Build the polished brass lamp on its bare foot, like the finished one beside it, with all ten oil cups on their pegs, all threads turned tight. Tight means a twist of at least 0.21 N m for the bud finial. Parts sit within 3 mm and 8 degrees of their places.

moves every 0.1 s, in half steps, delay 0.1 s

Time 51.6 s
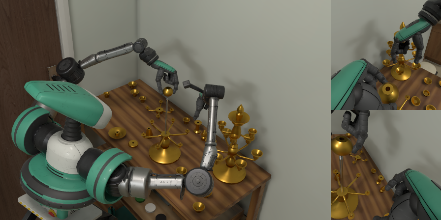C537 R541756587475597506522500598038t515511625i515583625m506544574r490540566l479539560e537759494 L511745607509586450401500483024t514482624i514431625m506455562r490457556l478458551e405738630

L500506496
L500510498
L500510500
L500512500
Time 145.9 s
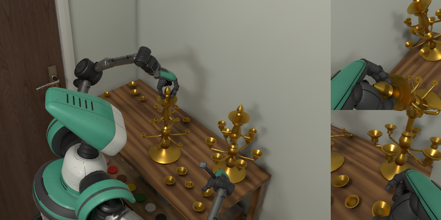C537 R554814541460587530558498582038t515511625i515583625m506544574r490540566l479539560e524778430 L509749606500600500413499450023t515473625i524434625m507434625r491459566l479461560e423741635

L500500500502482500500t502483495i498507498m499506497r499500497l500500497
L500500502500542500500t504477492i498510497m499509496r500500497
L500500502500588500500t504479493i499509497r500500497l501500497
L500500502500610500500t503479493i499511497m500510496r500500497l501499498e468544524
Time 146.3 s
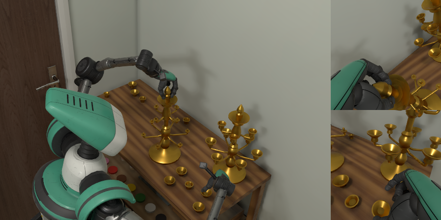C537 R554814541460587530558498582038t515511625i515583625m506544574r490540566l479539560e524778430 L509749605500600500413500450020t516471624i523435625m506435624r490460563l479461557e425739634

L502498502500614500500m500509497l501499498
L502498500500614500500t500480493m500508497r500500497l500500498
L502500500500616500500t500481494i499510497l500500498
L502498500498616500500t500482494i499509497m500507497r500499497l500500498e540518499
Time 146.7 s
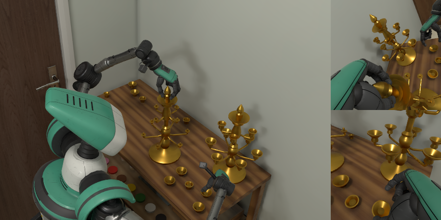C537 R554814541460587530558498582038t515511625i515583625m506544574r490540566l479539560e524778430 L509749606499600501404499527020t516471624i524435625m506436624r490460560l479460554e422747637

L502498500498616500500t500487496i499506498m500505498r500500498
L502498498498616500500t500495499i499502500m500502500r500500501l500500501
L502500498498608500500t500501500i499500500m499500500e580496474
L502500498498570500500t500501500i500499500m500499500
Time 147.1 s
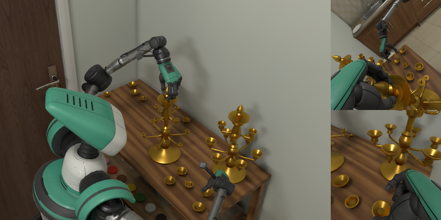C537 R554814541460587530558498582038t515511625i515583625m506544574r490540566l479539560e524778430 L510749606500600500453500588022t517472624i524434625m506435625r490460559l478460554e433749636

L500500498500520500500t499501500i500498500m500498500
L500500500500458500500t499501500i500498500m500497500
L498498500500414500500
L496498500500392500500e418500522
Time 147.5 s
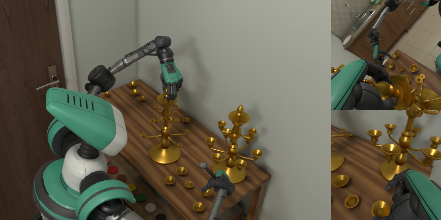C537 R555814541460587530558498582038t515511625i515583625m506544574r490540566l479539560e524778430 L510749606500600500453500588027t517474624i524432625m506433625r490459560l478460554e437749635

L496498500500386500500
L498498498500386498500t499501500r500500501l501500501
L500498498498386498500r500500502l501501502e462476497
L500498498498386500500t499501500m500499500r500501503l500501504
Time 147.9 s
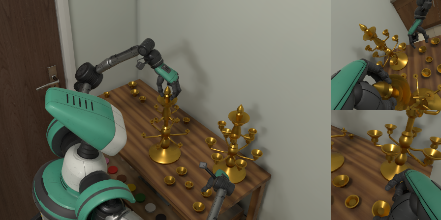C537 R554814541460587530558498582038t515511625i515583625m506544574r490540566l479539560e524778430 L510749606499600501404499527027t516475624i524432625m506432625r490460561l479460555e423748638

L498498500498386500500t499497500i500502500m500502500r500500505l500501504
L498500498500386500500t499495500i500505500m500504500
L500500498500394500500e538450471
L500498498502432500500t501493498i500502499m500501499
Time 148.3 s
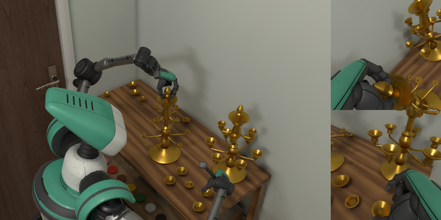C537 R554814541460587530558498582038t515511625i515583625m506544574r490540566l479539560e524778430 L509749606500600500414500450023t515473625i524434626m506435625r490460566l479461559e423741635

L500498498502482500500t503482494i499506497m500506497r500500497l500499498
L500500500500542502500t504477492i498509497m500508496l501500497
L500498502500588502500t504479493r500500497l501499497
L502498502500610500500t503478492i498510497m500509497r500500497l501499498e468544524
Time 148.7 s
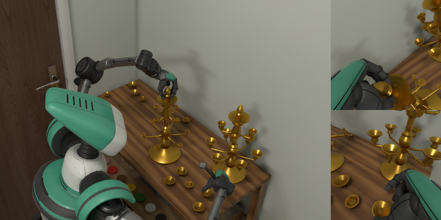C537 R554814541460587530558498582038t515511625i515583625m506544574r490540566l479539560e524778430 L509749606499600500414500450020t515470624i524435625m506435624r490460563l479461557e425738633

L502498500500616500500t502477492i499512497m500510497r500500497l500500498
L502498500498616500500m500509497r500500497l500500498
L502498500498616500500t501478493m500508497r500500497l500500498
L502498498498614498500t501480493i498510497m500507497l500499498e540514499
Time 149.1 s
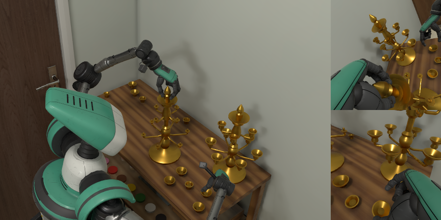C537 R554814541460587530558498582038t515511625i515583625m506544574r490540566l479539560e524778430 L510749606499600500404499528019t516470624i524435625m506436624r490460560l479460554e422747637

L502498496500614500500t500486496i498507498m500505498
L502498496500614500500t500495499i500502500m500502500r500500501l500500501
L502500496500608500500t500501500i501500500m500499500
L502500498498572500500t500501500i500499500e558492479
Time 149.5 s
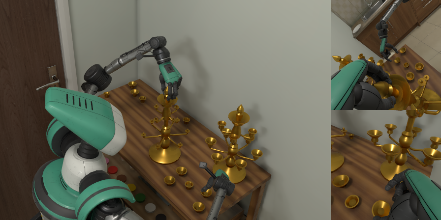C537 R554814541460587530558498582038t515511625i515583625m506544574r490540566l479539560e524778430 L510749606500600500453500588021t516472624i524435625m506436625r490460559l478460553e433749636

L500500498t499501500i500498500m500498500
Lt499501499i500497500m500497500
Lm500498500
Li500499500
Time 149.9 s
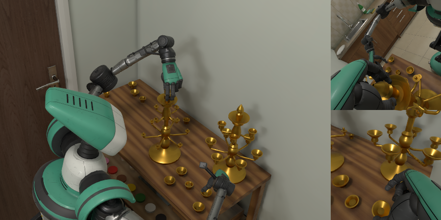C537 R554814541460587530558498582038t515511625i515583625m506544574r490540566l479539560e524778430 L510749606500600499473501596027t516474624i524432625m506433624r490460559l478460554e440748633

hold
L500498498502502500500
L498498500502506500500
L498498500500482500500
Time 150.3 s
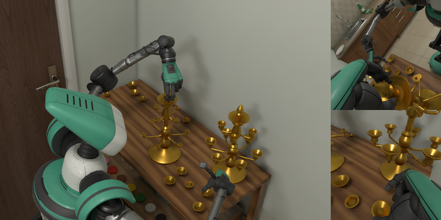C537 R554814541460587530558498582038t515511625i515583625m506544574r490540566l479539560e524778430 L510749605500600500474500597028t516475624i524431625m506433624r490460559l478460554e440748633

L500498500500436500500
L498498502500398500500
L496498502500384500500e416496519
L496498500498382498500
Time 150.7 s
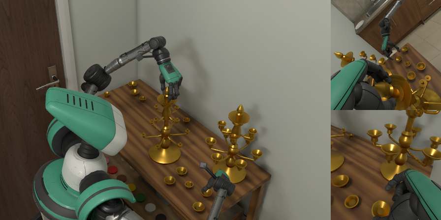C537 R555814541460587530558498582038t515511625i515583625m506544574r490540566l479539560e524778430 L510749606499600501432499573028t516475624i524431625m506433624r490460559l478460554e432749636

L498498498500382498500t500500501r500500502l500500502
L500498498500384498500m500499501r500500504
L500498498500384500500t499500501m500498501r500500504e491466489
L498500498498382500500t499496500i499505500m500504501r500500505l501501504
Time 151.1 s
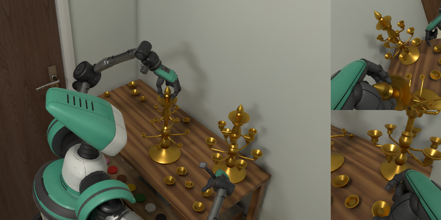C537 R554814541460587530558498582038t515511625i515583625m506544574r490540566l479539560e524778430 L510749606499600500400499499028t516475624i524431625m506432625r491460562l478460556e421746637

L498498498500382500500t500495499i499502500m500502500r500500503e528446472
L500500500500408500500t501485496i499507498m500507497r499500500l500500501
L500498500502454500500t500497499i500502499m500502499r499500500l500500501
L500500500500514500500t502490498i499506499m500505499r500500498l500500499
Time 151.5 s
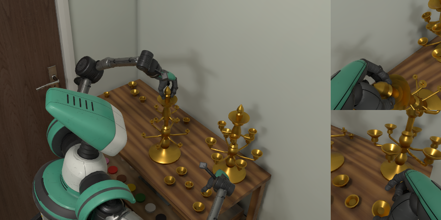C537 R554814541460587530558498582038t515511625i515583625m506544574r490540566l479539560e524778430 L510749605500600500425500434021t514472624i524435625m506435625r490460565l479460559e425737633

L500500500500568500500t503481494i499509497m500509497r500500497l500500497
L500500502500602502500t504475492i498512497m500511496l501500497e464542525
L500500502502612500500t503478493i498511497r500500497l501499498
L502498500500614500500t501479493i498510497m500509496r500500497l501499498
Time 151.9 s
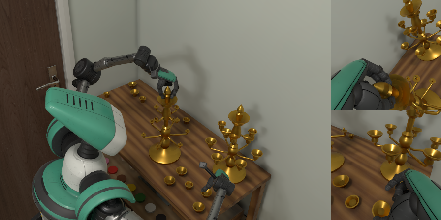C537 R554814541460587530558498582038t515511625i515583625m506544574r490540566l479539560e524778430 L509749606499600500402499478020t516471624i524435625m506436625r490460562l479460556e422742635

L502500500500614500500t500482494i499509497m500508497l500500498
L502500500498614500500t500484495i499508498m500507498r500500497l500500498
L502500500498614500500t500485496i499507498m500506498l500500498e548512496
L502500498500616500500t500493498i499504499m500503499r500500499l500500499
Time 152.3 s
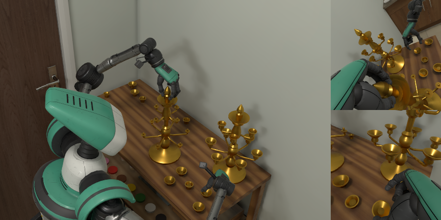C537 R554814541460587530558498582038t515511625i515583625m506544574r490540566l479539560e524778430 L510749606499600500416499555020t516471624i524435625m506436625r490460559l479460554e424748638

L502500498500616500500t499500500i500501500m500500499r500500501l500500501
L502500498500590500500t500501500i500499500m500499500
L502500498500546502500t500501500i500499500m500498500
L498500498500488502500t500501500i500498500m500497500r500500501e486496503
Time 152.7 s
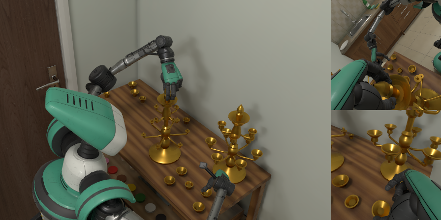C537 R555814541460587530558498582038t515511625i515583625m506544574r490540566l479539560e524778430 L510749606501600500471500596024t517474625i524434625m506435625r490460560l478460554e438749634

L496498500500432502500t500501500i500498500
L496498502500398500500
L496498500500386500500m500499500
L498500498500386500500t499501500m500499500r500500502l500500502e433490509
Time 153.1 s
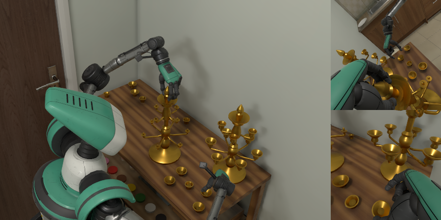C537 R554814541460587530558498582038t515511625i515583625m506544574r490540566l479539560e524778430 L510749606499600501429499571027t516475625i524432625m506433625r490460560l478460554e431749636

L500498498498386498500m500499500l501501503
L500498500498386498500i500499500r500500502l501502503
L498498498500386500500r500500502l501501503e493464487
L498500498500386500500t499494500i500505500m500504501r500499504l500500503
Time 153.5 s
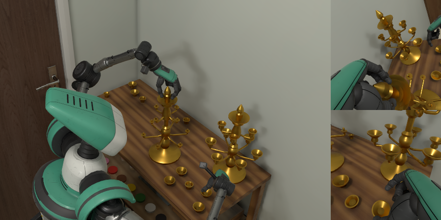C537 R554814541460587530558498582038t515511625i515583625m506544574r490540566l479539560e524778430 L510749606500600500400500497029t516476625i524431625m506432625r490460563l479461557e421746637

L498498498500386500500
L500498498500410500500t500498500i499501500m501500500
Lt501494498i499502499m500501498r500500499l500500499
L500500500500514502500t502489496i499504498m500505497r500500497l500500497e492500501
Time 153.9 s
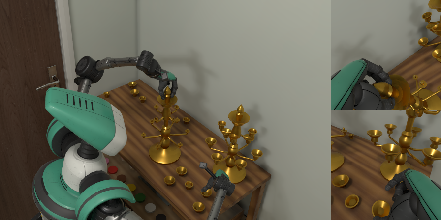C537 R555814541460587530558498582038t515511625i515583625m506544574r490540566l479539560e524778430 L510749605500600500425500434024t514473625i524434626m507433626r490459566l479461560e425737633

L500500502500568502500t502487496i499505498l501500497
L500500502500600500500t502486496i499505498r500500497l501499497
L500500502500612500500t501481494i499509498m499507498r500500497
L502498502500616500500t501477492i499511497m499509497l500500498e493538515
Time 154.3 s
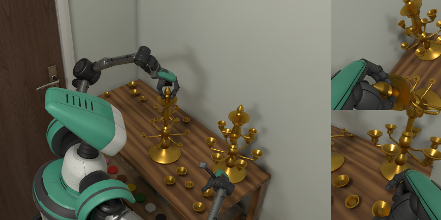C537 R554814541460587530558498582038t515511625i515583625m506544574r490540566l479539560e524778430 L509749606499600500403499477021t516471624i523435625m506435624r490460562l479460556e422741635

L502498500500616500500t501474490i498513496m500511496r500500497l500500498
L502498500498616498500t501475491i498512496m500509496l500500498
L502498500498616500500t501477492i499511497m500508497r500500497l500499498e550514496
L504500500498616500500t500488497i500506499m500504499r500500499l500500499
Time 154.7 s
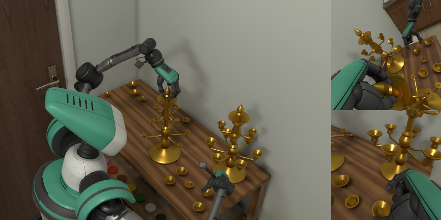C537 R554814541460587530558498582038t515511625i515583625m506544574r490540566l479539560e524778430 L509749606499600501416499555020t516470624i523435625m506436624r491460559l479460554e424748638

L504500498500616500500t500501500i500501500m500501500r500500502l500500501
L502500498498592500500i499499500m500499500r500500502e574492476
L502500498498548500500t499501500i499499500m500498500
L500500498500514500500t499500500i500498500m500497500
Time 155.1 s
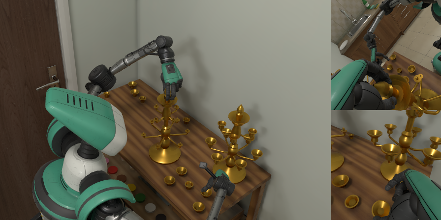C537 R555814541460587530558498582038t515511625i515583625m506544574r490540566l479539560e524778430 L510749606500600500471500596023t517473624i524434625m506435624r491460560l479460554e438748634

hold
Lt499500499
hold
Lt499499499
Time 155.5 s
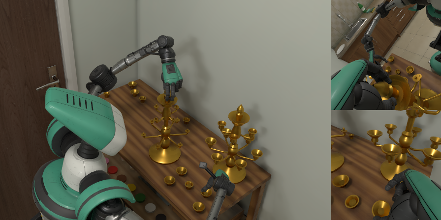C537 R554814541460587530558498582038t515511625i515583625m506544574r490540566l479539560e524778430 L510749606500600500473500596026t517474624i524433625m506433625r491460560l479460554e439748633

L498498498
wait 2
Lt500498500
hold
L500498500500502500500
L500498500500504500500t500497500
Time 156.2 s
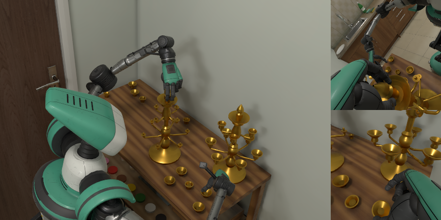C537 R554814541460587530558498582038t515511625i515583625m506544574r490540566l479539560e524778430 L510749605500600500473500596027t516475624i524433625m506433625r491460560l479460554e439748633

L500500498500500500500
L500500498500460500500
L500498500500414500500
L496498502500388500500e414500523
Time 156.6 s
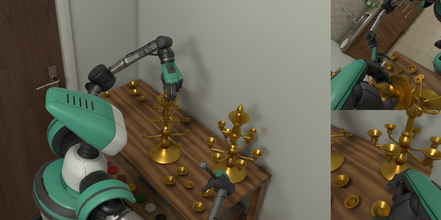C537 R555814541460587530558498582038t515511625i515583625m506544574r490540566l479539560e524778430 L510749605500600500457499590027t515475624i524433625m506433625r491460560l479460554e438748634

L496498500500382500500t501497499
L496498498498382498500t502497499
L500498498498384498500
L500498498500384498500e479468490
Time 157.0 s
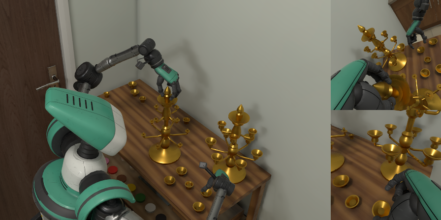C537 R554814541460587530558498582038t515511625i515583625m506544574r490540566l479539560e524778430 L510749606499600500405499530025t516473624i524433625m506433625r491460560l479460554e423747637

L500498498500382500500t500501501i500502500m500501501r499500506l500501505
L500498498500382500500t499502501i500504500m500503501
L500498498500390500500t499499500i500501500m501500500e536448471
L500500500502430500500t500486497i499506499m500505498r500500499l501500500
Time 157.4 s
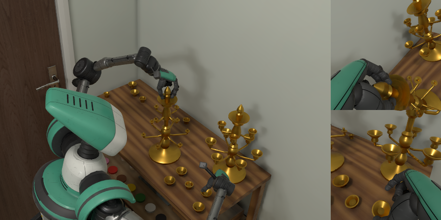C537 R554814541460587530558498582038t515511625i515583625m506544574r490540566l479539560e524778430 L510749605500600499413499450025t515474624i524435625m506434626r490460565l478461559e422740635

L498498500502482500500t502475492i498510496m499510495r500500497l501500497
L498500502502542500500t503473490i498512495m499513494
L500500502500588500500t503477491i498511496m500512495r500500497l501500497
L500498504500610500500t502477492i499512497m500512496r500500497e468548526
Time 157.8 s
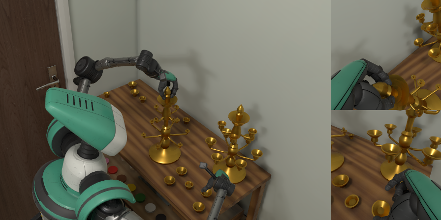C537 R554814541460587530558498582038t515511625i515583625m506544574r490540566l479539560e524778430 L510749605500600500413500450019t516470624i523436624m506435624r490460563l479461556e424737633

L502498504500614500500l500500498
L502498502500614500500t500478492r500499497l500500498
L502498500500616500500t499480494i498510497m500509497l500499498e522524506
L502500500500616498500t499483495i498507498m500507498r500499497l500499498
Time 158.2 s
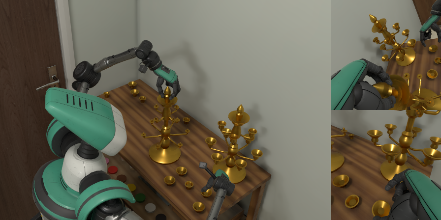C537 R554814541460587530558498582038t515511625i515583625m506544574r490540566l479539560e524778430 L509749605499600500404499527019t517471624i524437625m506435625r490460559l479461554e421746637

L504500500500616498500t499488497i499505499m500505498
L504500500498616500500t500496499i500502500m500502499r500500501l500501500e580500482
L504500500498608500500t500500499i501500500m500500499l500501501
L504500498498570500500t500501500i500499500m500499500
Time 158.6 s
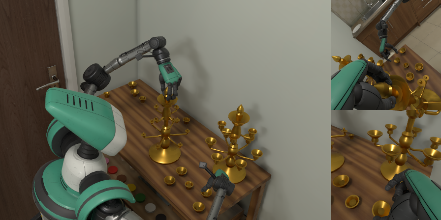C537 R554814541460587530558498582038t515511625i515583625m506544574r490540566l479539560e524778430 L510749606500600500453500588021t517472624i524436626m506435625r490459558l478460552e432748636

L502500498500520500500t499501500i500498500m500498500
L500500500500460500500t499500499i500498499m500497500
L498498500500414500500t499500499i500498499e432496521
L496498500500390500500i500498500
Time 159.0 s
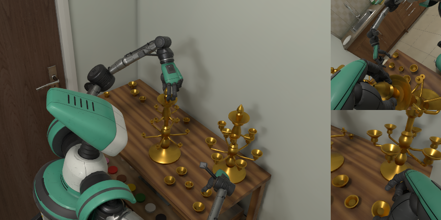C537 R555814541460587530558498582038t515511625i515583625m506544574r490540566l479539560e524778430 L510749606500600500453500588027t517475624i524434625m506433625r490459559l478461553e437748635

L496496500500386500500
L498500500500386500500
L500498498500386498500i500499500r500500502l501500502e460478497
L500500498500386498500t499501501m500499501r500500503
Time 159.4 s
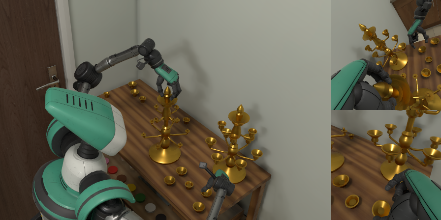C537 R554814541460587530558498582038t515511625i515583625m506544574r490540566l479539560e524778430 L510749606499600501404499527028t517475623i524432625m506432625r490459559l478461553e423747637

L498498498498386498500t498500501i499502500m500501501r500501506l500500506
L498498498498386500500t499497500i499504500m500504500l500500505e522450476
L498498498500394500500t499495500i500504500m500505500r500500503
L500498498502432500500i500503500
